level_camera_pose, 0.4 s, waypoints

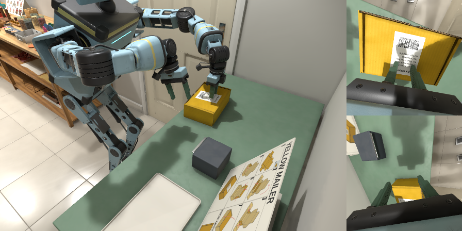R 29 533 779, 30 94 -17, -82 35 46, 70. L 197 610 912, -1 100 2, 51 -1 86, 32. Base. Camera 715, 0 64 77, 100 0 0
R507633445530594483418535546070 L549653478499600502551499586032 B500500500

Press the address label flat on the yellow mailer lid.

R506632440526595485417531547070 L536655486499600502551499586032
